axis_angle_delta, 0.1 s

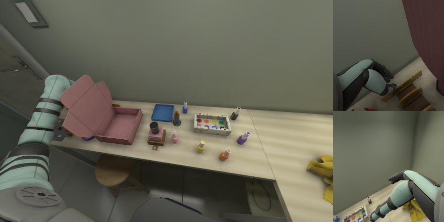R 359 -242 402, 50 56 -67, 72 -69 -4, 81, tips 13 -10 103, 18 89 104, 3 90 105. L 519 563 64, 4 -26 -97, -99 -16 0, 14, tips 13 -26 104, 18 -52 105, 3 -52 105. Base. Head 19 36. Camera 194 30 474, 60 27 -75, 32 -94 -8

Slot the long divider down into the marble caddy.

right position: 0.0 0.0 0.0; rotation: 0.07 -1.00 0.01 0.1
left position: -0.1 -0.1 -0.3; gripper: 1.4; thumb: 0.0 0.0 0.0; index: 0.0 -0.1 -0.1; middle: 0.0 0.0 0.0
base: 0.0 0.0 0.0
head: -0.1 -0.1
